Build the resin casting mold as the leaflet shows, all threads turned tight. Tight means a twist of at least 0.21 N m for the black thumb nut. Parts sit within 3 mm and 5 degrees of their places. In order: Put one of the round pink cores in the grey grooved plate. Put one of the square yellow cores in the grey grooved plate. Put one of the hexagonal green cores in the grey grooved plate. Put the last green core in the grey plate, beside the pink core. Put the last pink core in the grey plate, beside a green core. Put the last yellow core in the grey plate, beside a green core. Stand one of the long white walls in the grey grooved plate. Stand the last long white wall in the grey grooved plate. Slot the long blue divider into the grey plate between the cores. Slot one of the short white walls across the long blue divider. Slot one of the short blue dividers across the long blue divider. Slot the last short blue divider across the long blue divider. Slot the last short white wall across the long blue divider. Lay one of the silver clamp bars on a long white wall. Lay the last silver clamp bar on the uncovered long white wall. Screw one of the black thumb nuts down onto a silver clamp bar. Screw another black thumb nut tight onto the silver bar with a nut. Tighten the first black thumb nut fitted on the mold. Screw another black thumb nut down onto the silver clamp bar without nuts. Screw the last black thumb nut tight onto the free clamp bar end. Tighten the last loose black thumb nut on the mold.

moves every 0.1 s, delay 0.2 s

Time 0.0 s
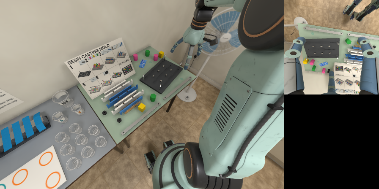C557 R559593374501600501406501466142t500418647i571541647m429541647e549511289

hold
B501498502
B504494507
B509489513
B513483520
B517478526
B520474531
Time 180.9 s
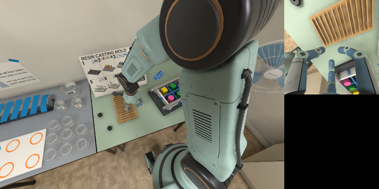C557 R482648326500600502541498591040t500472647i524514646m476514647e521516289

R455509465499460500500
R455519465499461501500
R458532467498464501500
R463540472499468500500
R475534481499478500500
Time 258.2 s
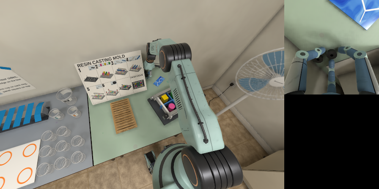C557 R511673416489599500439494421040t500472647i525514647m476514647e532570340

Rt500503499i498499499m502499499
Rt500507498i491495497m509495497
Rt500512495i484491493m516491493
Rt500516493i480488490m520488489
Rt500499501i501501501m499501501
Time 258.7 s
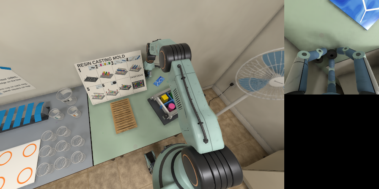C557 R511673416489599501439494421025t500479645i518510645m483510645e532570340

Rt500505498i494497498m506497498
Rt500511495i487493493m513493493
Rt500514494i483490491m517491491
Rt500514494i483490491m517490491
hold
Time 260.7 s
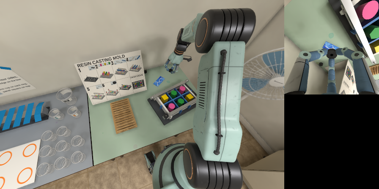C557 R560643398491600501437495422023t500480645i517510645m484509645e554536323

R548504482500500498500i483489491
R542507485
R528512489
R516514494
R506510498
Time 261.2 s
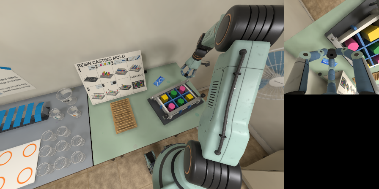C557 R583646389492600501437496422023t500480645i518510645m484509645e564535321

R501504499
hold
hold
hold
R501501501500501499500
R502503501499501498500
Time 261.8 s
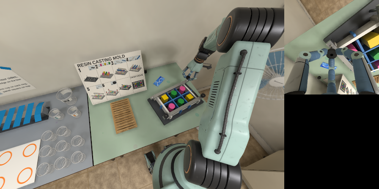C557 R585649388492600501437496422023t500480645i518510645m484509645e566536321

R503504501499500498500
R503504500
R502505500500500499500
R500506500i483489490m516492491
R500506500
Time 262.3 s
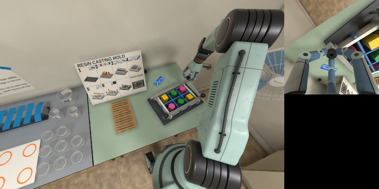C557 R586651388495600500437497423023t500480645i518510645m484509645e566537323

R500506499
R500506499
R500507500
R500507500
hold
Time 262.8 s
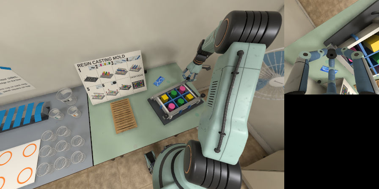C557 R586653389495600500437497423022t500480645i517509644m485509644e566538324

Ri483490492m515493493
hold
hold
R500504499
R500501499
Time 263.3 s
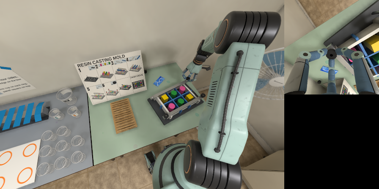C557 R587653389495600500437497423022t500480645i517509644m485509644e566538324

R500497500
R500493500
R500492500
R500494499i482490489m515491492
R500497500
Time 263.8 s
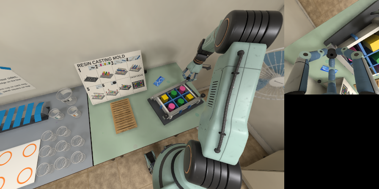C557 R586651389495600500437497423023t500480645i518510645m485510644e565537322

hold
hold
hold
hold
R500501500501499499500
R500504500
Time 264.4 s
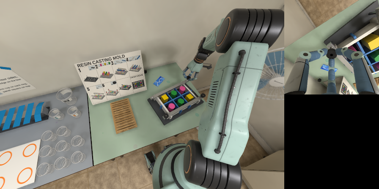C557 R586650388495600500437497423022t500480645i517510645m484509645e565537322

R499505499501500499500
R500505500
R500505500
R500506500
R500507500
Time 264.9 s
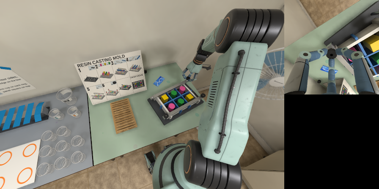C557 R586652388497600501437499422022t500480645i517510645m484509645e565537323

R500507500
Ri484489491
hold
R500500501
hold
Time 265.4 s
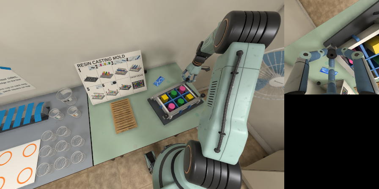C557 R586655388497600501437499422023t500480645i518510645m484509645e565538324

R500500501500503500500
R500500501499524500500t501513494m514491493
R500500501498546499500
R500500501498555499500
R500500501498557499500
R501501501498558499500
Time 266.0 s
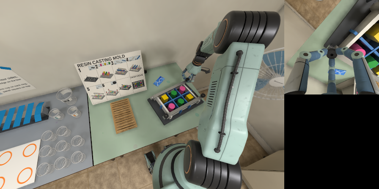C557 R586655389498600501409498458022t500480645i519509645m485509645e565538324

R501501501498558499500t501513494i482491491m512492494
R501500501499557499500
R501500501499558499500
R501501501499557500500
R501501501500557500500
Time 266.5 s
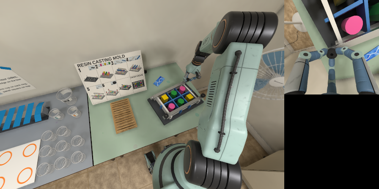C557 R587655389500600500421500562023t500480646i519509645m485509645e565539324

R501500501500558500500
R501500501500557500500
R501501501499557500500t501514493i482493490m511493494
R501501501499558500500
R501500500500557500500
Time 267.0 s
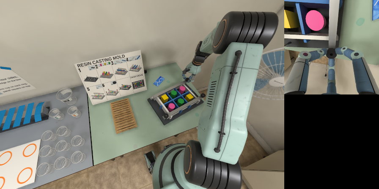C557 R587655389500600500518500598023t500479646i518508645m485508645e565539324

R501500500500557499500
R501501500500558499500
R501500500500558500500
R501500500501557500500t501515493i484492492
R501501500500558500500
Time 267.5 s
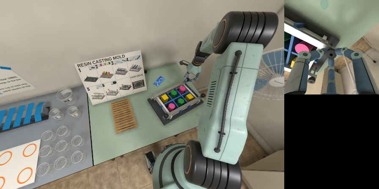C557 R588655388500600500595500530023t500479646i517509644m484508645e565538324

R500500500500557500500
R500500500500558499500
R500501501500558499500
R500501501500558500500t501511495i488493494m510495495
R500500500500558500500t500503499i496497499m504498499
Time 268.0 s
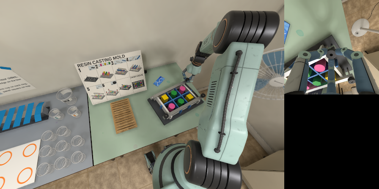C557 R587655388500600500571500429023t500479646i517509645m484508645e565538324

R500500500500549500500t500498500i501500500m499500500
R501501500500508500500t500496500i503501500m498501500
R502501501500466500500m497501500
R502501501500446500500m499501500
R501500501501442500500
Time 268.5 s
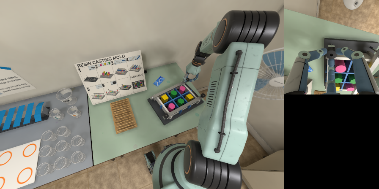C557 R587655388500600500520500402028t500477646i519511645m481509645e565538324

R500499501501442500500
R500499501500442500500
R500500501500442500500
R500500501500441500500i501501500m499501500
R500500500501442500500t500499500i502501500m498502500
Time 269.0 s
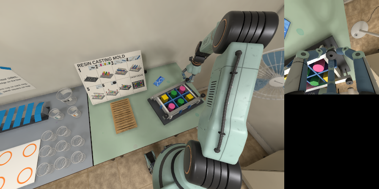C557 R587655388500600500596500472030t500475646i520511645m480510646e565539324

R500500500501442501500
R500500500500442501500t500499501i502501501m498502501
R500500500500441500500t500499501i502501501
R500499500500441500500t500499501
R500499500500442500500m499501500
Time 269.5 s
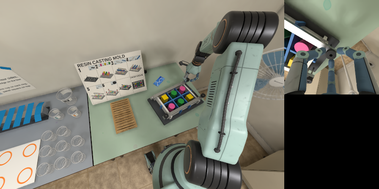C557 R587655388500600500568500573034t500474646i522512646m478512646e565538324

R500500500500443500500t500499500i501501500
R500500500500442500500
R500500500500442500500
R500500500501442500500
R500500500501442501500
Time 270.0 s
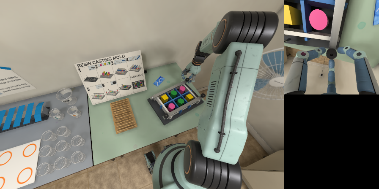C557 R587655388500600500466500594038t500473647i523513646m477513646e565538324

R500500500500441500500
R500500500500442500500
R500500500500442500500
R500500500500442500500
R500500500500441500500t500505500i497498500m504498500
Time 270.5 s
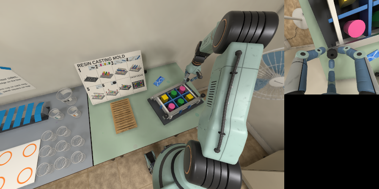C557 R587655388500600500401500512038t500473647i524513646m477513646e565538324

R500499500501442500500
R500499500501446500500t500505500
R500500500500466500500t500504500i497498500m504498500
Ri497498500
Ri497498500m499500500
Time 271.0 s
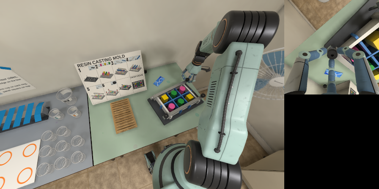C557 R587654388500600500439500421030t500478647i521512646m480512646e565538324

Rt500502499i498499499m503499499
R500500500500504500500t500505498i493497497m508496497
R500500500500524500500
R500500500500546500500t500507497i491496496m510494495
R500500500500556500500t500507497i490495496m510493495
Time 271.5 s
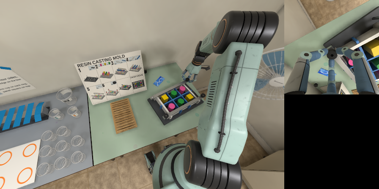C557 R587655388500600500436500423025t500481646i519510646m481511646e565538324

R500500500500558500500t500508496i488495494m511492494
R500500500499559500500t500509496i486494494m512491494
R500500500499558500500t500511495i484494493m513491493
R500500500500558500500t500512495i483493492m515490492
R500499501500558500500t500512494
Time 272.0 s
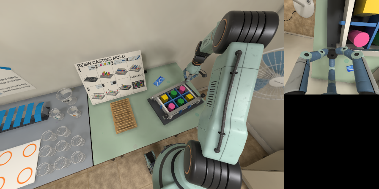C557 R587655388500600500402500518023t500482646i519509646m483510646e565538324

R499499501499558500500m514491492
R499500501499558500500
R500500501500558499500i484494493m513492493
R500499501500558499500
R500499502500559500500
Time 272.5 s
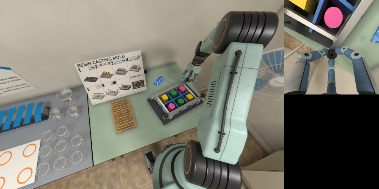C557 R587655388500600500471500596023t500481646i519509645m483509645e565538324

R500500502500559500500
R500499502500558500500
R500499502500557500500
R501500502500559499500
R501500502500559499500
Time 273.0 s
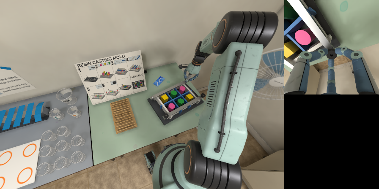C557 R587655388500600500572501570023t500481646i518509645m482509646e565538324

R501499502500558499500
R501499501500559500500m515492492
R501500501500558500500
R502500501500558499500
R502499501500558499500
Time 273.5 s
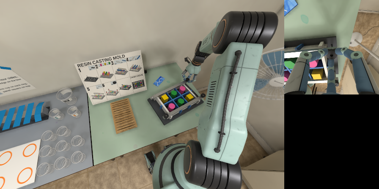C557 R587655388499600500594500467023t500481646i518509645m482509646e565538324

R501499501500558499500t500510496i489495495m512494494
R501500501500558500500t500503499i496498499m504498499
R501500500500550500500t500499500i501500500m499500500
R501499500500510500500t500496500i503501500m497501500
R501500500500466500500t500495500i504502500m497502500
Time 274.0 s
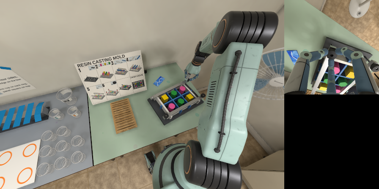C557 R587655388500600500515500401024t500481646i518510646m481510646e565538324

R501500501500446500500
R500500500501442500500t500497500i502501500
R500500500501442500500t500498500i501501500m499501500
R500500500500441500500t500498500i501502500m499502500
R500500500500441500500
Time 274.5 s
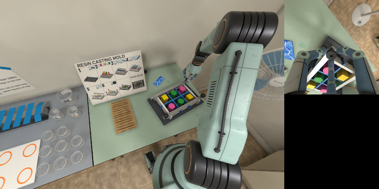C557 R587655388500600500575500434033t500475646i522511646m478511646e565538324

R500500500500441500500
R500500500500442500500
R500500500500442501500
R500500500500442501500i501500501
R500500500501442500500
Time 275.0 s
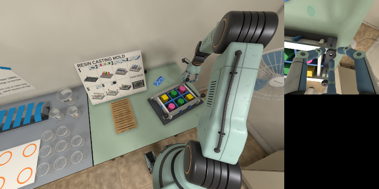C557 R587655388500600500593500537037t500474646i523513646m477513646e565538324

R500500500501441500500
R500500500500442500500
R500500500500442500500
R500500500500442500500
R500500500500442500500
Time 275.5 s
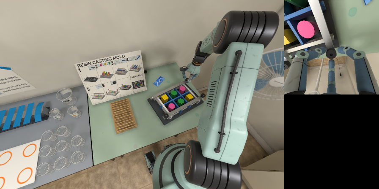C557 R587655388500600500509500600037t500474646i524513647m477513646e565538324

R500500500500442500500
R500500500500442500500
R500500500500442500500
R500500500500442500500
R500500500500442500500
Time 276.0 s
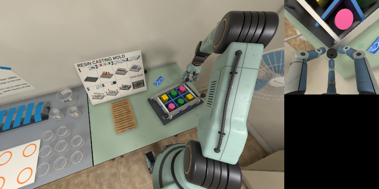C557 R587655388500600500415500553037t500474646i524513647m477513646e565538324

R500500500500442500500
R500500500501442500500t500504501i495497500m504498500
R500500500501442501500
R500500500500446500500t500504500i495497499m504498500
R500500500500466500500i498499500m502499500
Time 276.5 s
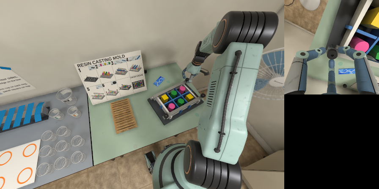C557 R587655388500600500414500449034t500475647i522512647m478513647e565538324

R500500500500488500500t500505498i494497497m506497498
Rt500509496i488493494m512493494
Rt500514494i481489490m518490490
R500500501500504500500i481489490m519490490
R500499500500524500500i482489490m518490490
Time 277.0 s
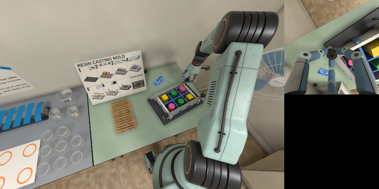C557 R587655388500600500442500418024t500481645i518511646m481510646e565538324

R500499500500546500500
R500500500500556500500m516489491
R500499500500558500500i482490490
R500499500499558500500
R500500501499558500500
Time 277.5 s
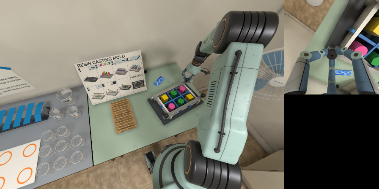C557 R587655388500600500403500474023t500482645i518510646m483511646e565538324

R500500501500559500500
R500499501500558500500
R500499501500558500500
R500500501499558500500t500512494i481492490
R500499501499558500500
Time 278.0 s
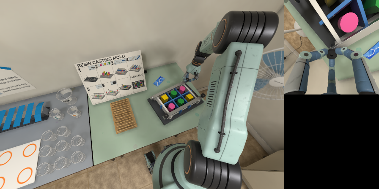C557 R587655388500600500433500574023t500481645i518509646m483510645e565538324

R500499501500558500500
R500500501500558499500
R501499502500558499500
R501499502500558500500
R501500501500559500500t500514494i482493491m515491492
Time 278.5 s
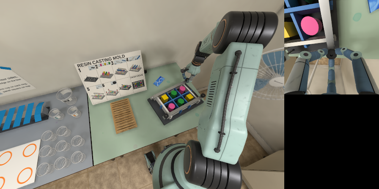C557 R587655388500600500536500593023t500480645i517509646m483509645e565539324

R501499501500558499500
R501499501500558499500
R501500501500559500500
R501500501500558500500
R501499500500557499500i485491491m517491491
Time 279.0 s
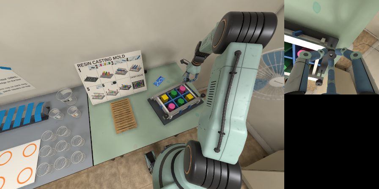C557 R587655388500600500600500510023t500480646i516510645m482509646e565539324

R501499500500558499500
R501500500500558499500
R501500500500558500500t500510496i489493494m513493494
R501499500500558500500t500503498i496497498m505497498
R501499500500555499500t500499500i501500500m499500500
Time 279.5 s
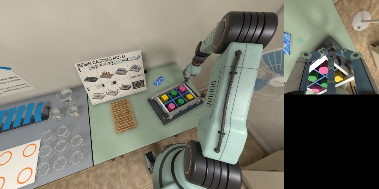C557 R587655388500600500555500416023t500481645i516510645m481509646e565539324

R500500500500534499500t500497500i502501500m497501500
R500500500500512500500t500495500i503502499m497501499
Rt500496500i503502499
Rt500498500i502501500
R500499500i502501500
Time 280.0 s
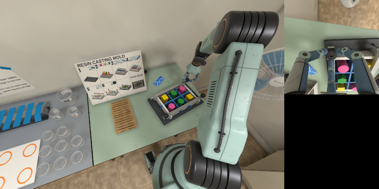C557 R587655388500600501494501400030t500477645i518512645m478511646e565538324

R500492500t500499501i502501501m499501501
R499484500500498500500t500498501i503501501m499502501
R495482499500492500500
R490485498500484500500t500498500
R481492496500471501500m500501500
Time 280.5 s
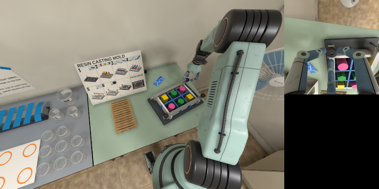C557 R587651388500600501497501400035t500475646i522513646m477512646e564535321

R474497495501459501500t500499500
R470499494502452501500
R468500494502450501500
R469500495502449500500
R469500496502448500500
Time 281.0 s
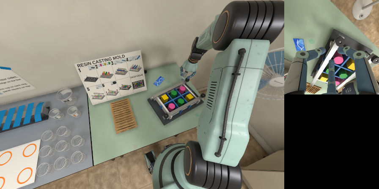C557 R574647386499600502561502421037t500473646i523513646m477513646e557531318

R469500498502449500500
R471500499502450500500
R472500500502449500500
R472500501502449500500
R472500504503449500500
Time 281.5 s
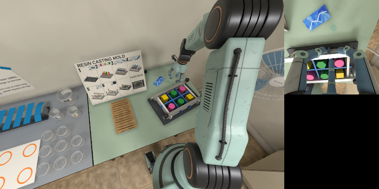C557 R557647384497600503600502506037t500473646i523513646m477513646e550529316

R473500506503449500500
R475500507503448500500
R476500509503449499500
R476500511504449499500
R477500513504448499500
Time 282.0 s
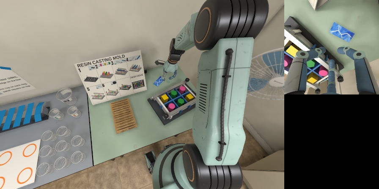C557 R542647387495600504551499586037t500473646i523513646m477513646e544530317

R478500515504449499500
R479500517505450499500
R479501519505449499500
R480500520505449498500
R481500521505448498500
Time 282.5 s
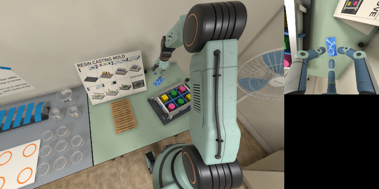C557 R530647395493600506458491590037t500473646i523513646m477513646e540535322

R482500523506449498500
R483500525506450498500
R483502526506449497500
R483507527506449497500
R484515528506450497500
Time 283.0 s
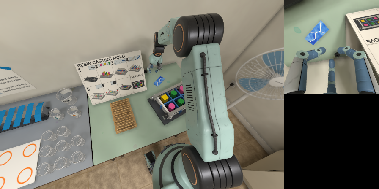C557 R520647408491599508402490515037t500473646i523513646m477513646e536545329

R485529527507452498500
R486540524506456498500
R490535518505468498500
R494524511504481499500
R498511505502491500500
